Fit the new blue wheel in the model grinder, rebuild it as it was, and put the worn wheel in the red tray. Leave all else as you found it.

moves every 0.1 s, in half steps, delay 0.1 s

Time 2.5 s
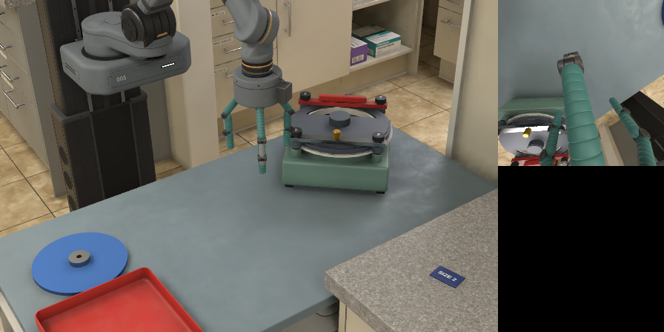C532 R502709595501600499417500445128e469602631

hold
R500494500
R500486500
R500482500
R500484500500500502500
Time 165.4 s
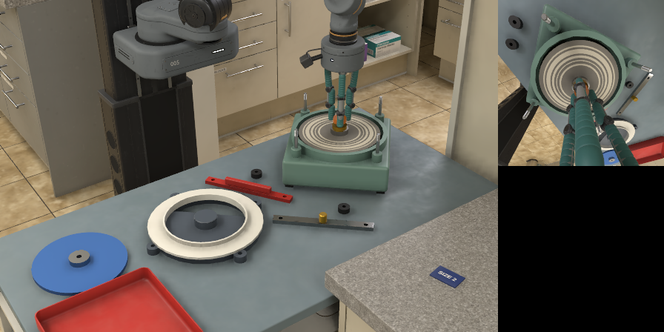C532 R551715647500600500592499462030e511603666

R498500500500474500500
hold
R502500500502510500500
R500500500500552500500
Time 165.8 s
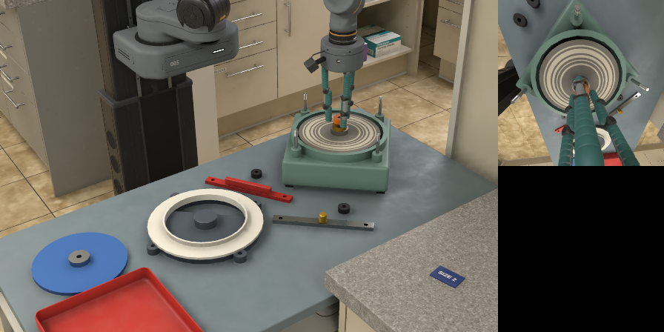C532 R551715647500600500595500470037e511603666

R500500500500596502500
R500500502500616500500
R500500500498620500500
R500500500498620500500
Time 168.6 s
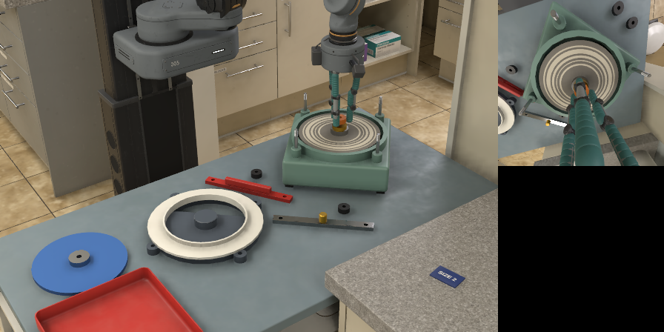C532 R551715647501600500549500587029e516605678

hold
hold
hold
R498500500500450500500
R498500500500400500500
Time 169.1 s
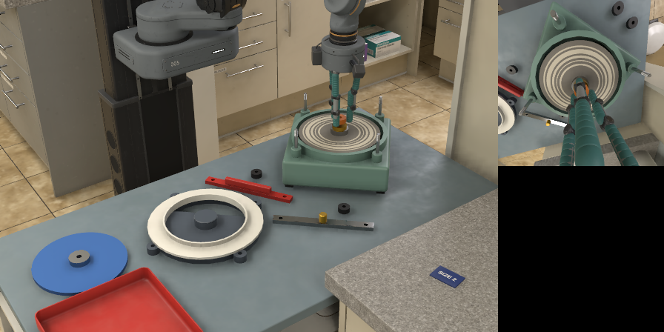C532 R551715647500600500536500593029e516605677

R498500500500380500500
R498498500500378500500
R498498500500378500500
R498498498500378500500
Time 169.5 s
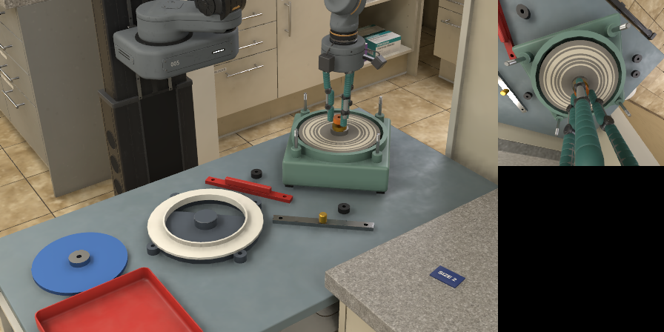C532 R551715647500600500460500592029e516604676

R500498498502378500500
R500498498502378500500
R500498498502378500500
R500498498502380500500
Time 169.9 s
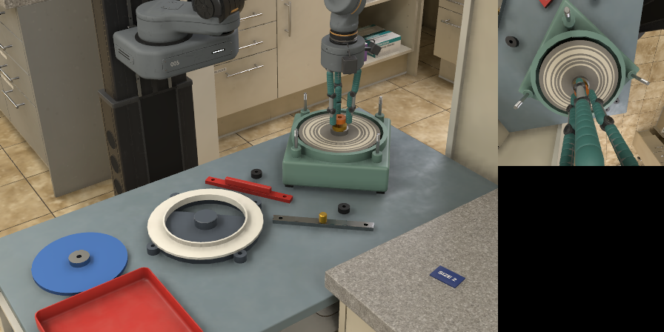C532 R551715647500600500403500526029e515603674

R500496498502380500500
R500496498502378500500
R500496498502378500500
R500496500502380500500
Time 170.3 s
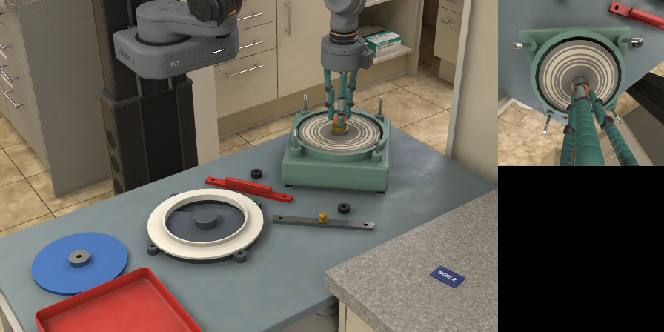C532 R551715647500600500427500432029e514602671

R500496500502380500500
R500496500502380500500
R500496500502380500500
R500494500502378500500
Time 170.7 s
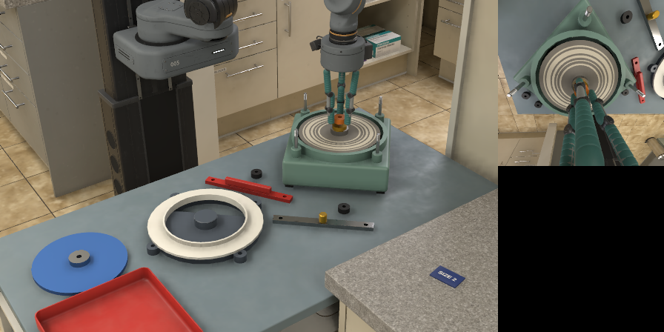C532 R551715647500600500507500400029e512602669

R500494500502378500500
R500494500500380500500
R500494500500380500500
R500494500502378500500
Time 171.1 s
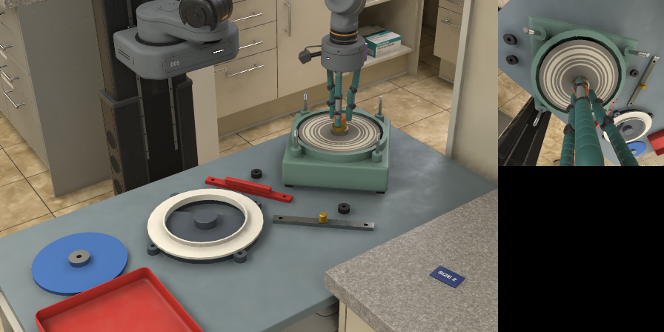C532 R551715647500600500582500443029e511603667

R498494500502378500500e496498499
R498500500502388500500
R500502502500430500500
R500500500500474500500
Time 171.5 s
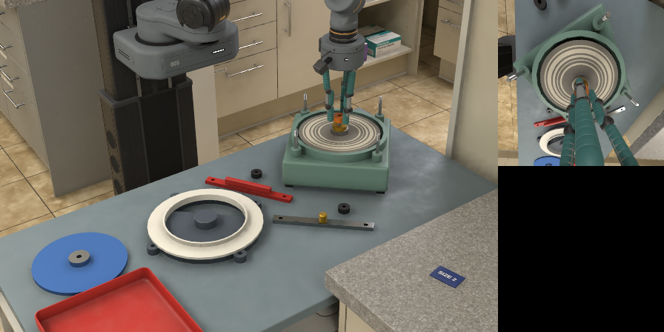C532 R551714647500600500599500512029e510602666

hold
hold
R500492500
R500486500
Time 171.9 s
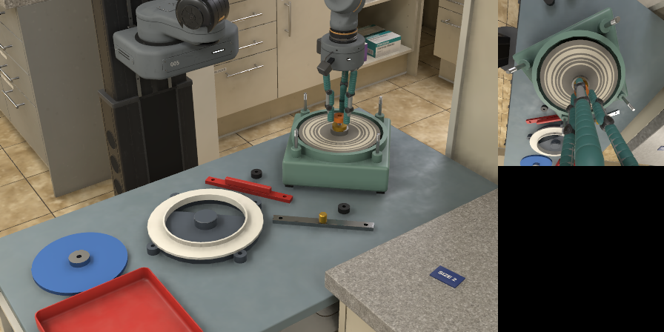C532 R551713647500600500599500517029e510602666

R500484500
R498482500
R496458491500502500500
R493436477500504500500
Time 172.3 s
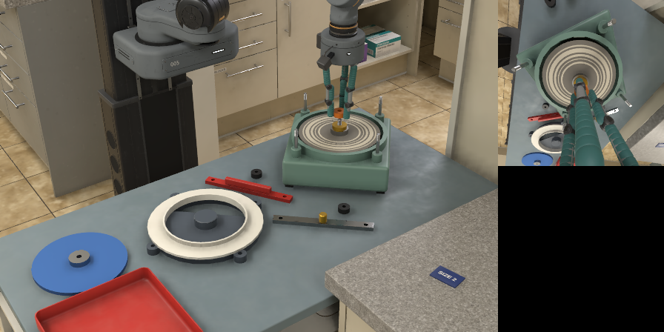C532 R551708647500600500599500516029e507600667

R482446444500506500500
R471472412500506502500
R467490392500506502500
R467498390500506500500
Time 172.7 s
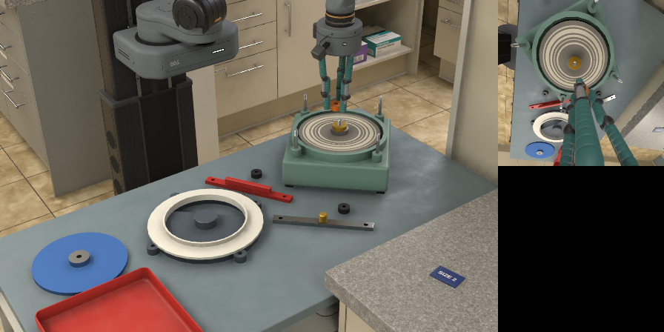C532 R546700630500600500599500512029e502600659

R467502392500506498500
R468506396498506498500
R471528408498506500500
R476556423498506500500
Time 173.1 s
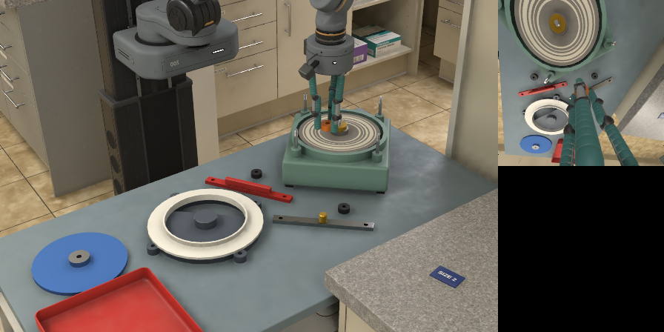C532 R539702609500600501600500507029e500607646

R485584448498506500500
R489600468498506498500
R496608478498506498500
R494608483
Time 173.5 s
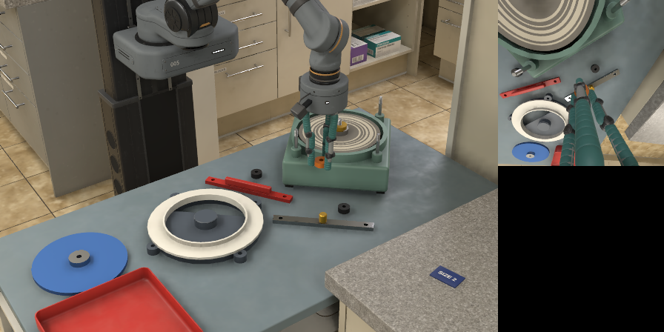C532 R536719600500600500600500504029e502614638

R498602488500504498500
R499590494500506498500
R500568500
R502544502498502498500
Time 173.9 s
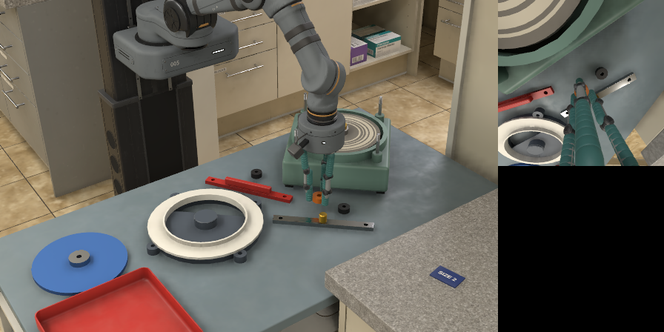C532 R536742598500600501600500500029e506629630

R502526502498502500500
R500514502
R500506502500500500500
hold
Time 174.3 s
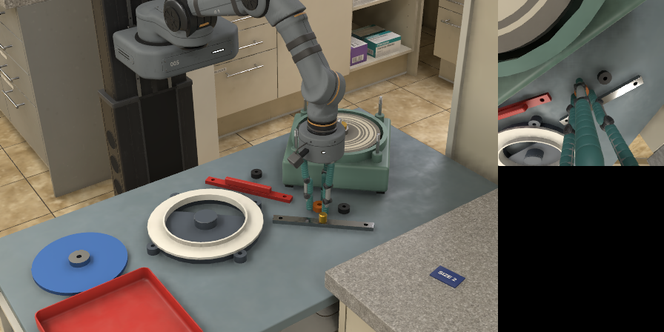C532 R536745598500600499600500499029e507631630

hold
R500506502500500500512
hold
hold
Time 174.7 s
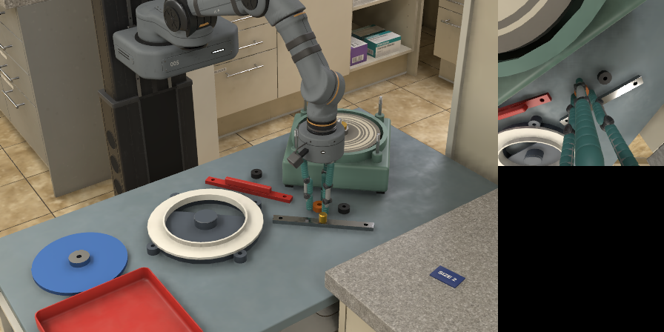C532 R536745598500600500600500499033e507631630

hold
hold
hold
hold
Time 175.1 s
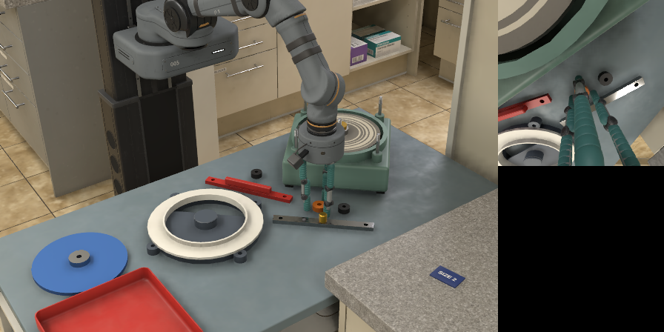C532 R536745598500600500600500499041e507631630

hold
R498478500
R500452500
R500424502
R501406504502500500505
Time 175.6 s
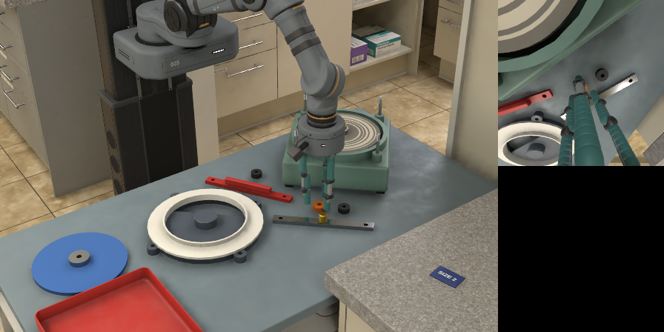C532 R536736598500600499600500499041e505625632

R501396506
R502396508500500502500
R505396513
R508400521
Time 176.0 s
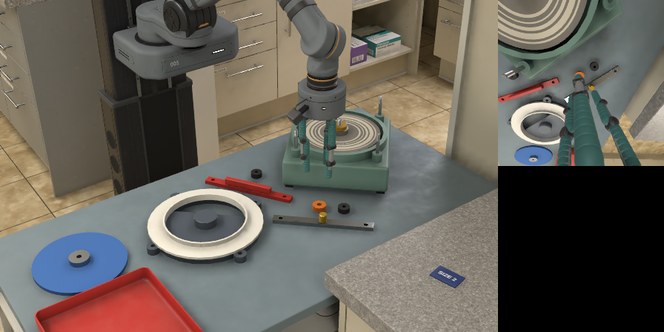C532 R536714600501600499600499499046e500613638

R515420544
R523444569
R529472590
R533490599
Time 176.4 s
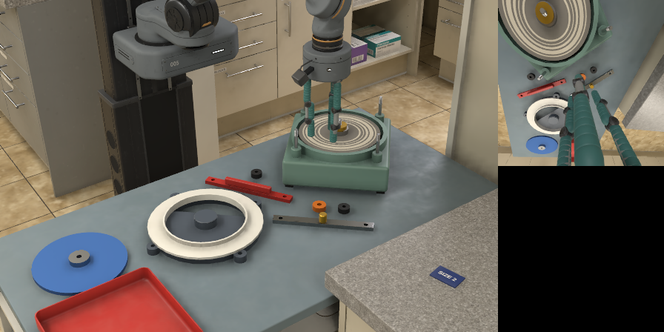C532 R541701613501600499600499499046e499604649

R531500602
R531500602
R531502602
R531508598
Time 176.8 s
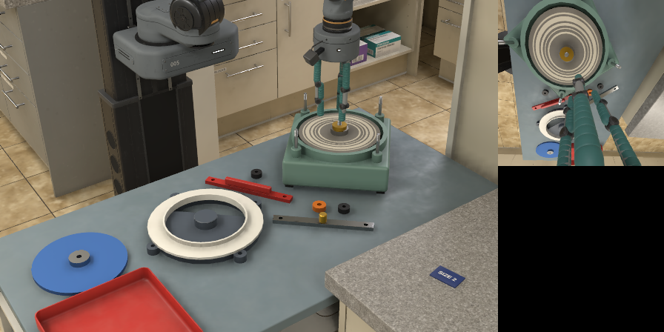C532 R547701632500600499600500499046e502601659

R524528577e529498541
R517548552
R507548525
R502536508
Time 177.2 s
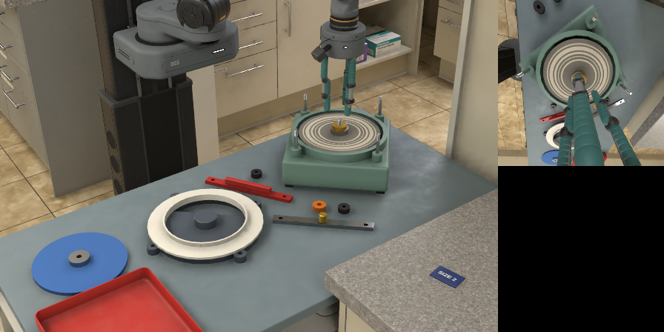C532 R551709647500600500600500499046e508601668

R498518500
R500506500
hold
hold
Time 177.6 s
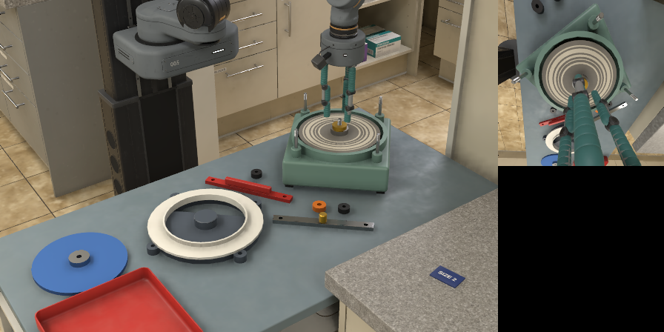C532 R551711647500600500600500499046e509601667

hold
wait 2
R500514500
R500526500
R498532500
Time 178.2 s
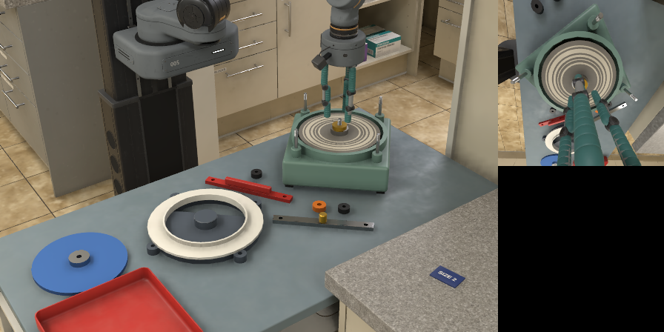C532 R551713647500600500600500499046e511603666

R500530500
R500520500
R500510500
hold
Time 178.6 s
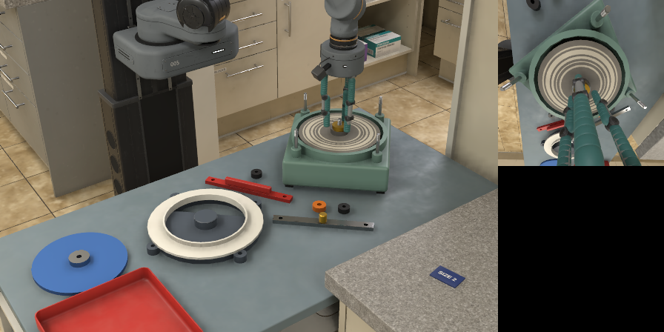C532 R551718647500600500600500499046e513604665

hold
R500500500500500500484
hold
hold
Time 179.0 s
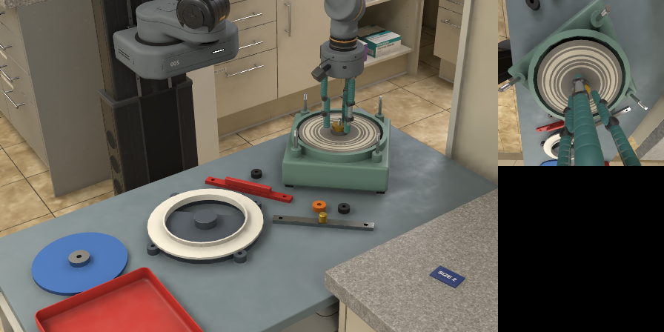C532 R551719647500600500600500499045e513605665

hold
hold
hold
R500500500500500500495
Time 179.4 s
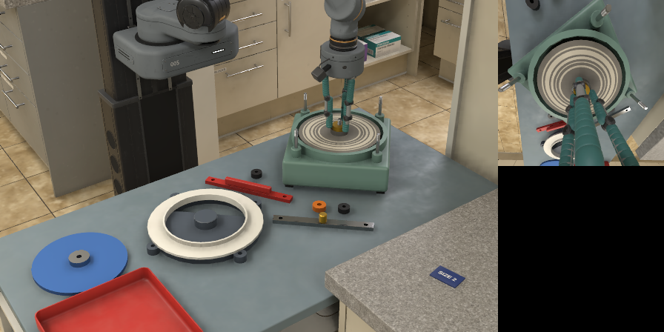C532 R551719647500600500600500499033e513605665

hold
hold
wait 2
R500492500
R500482500
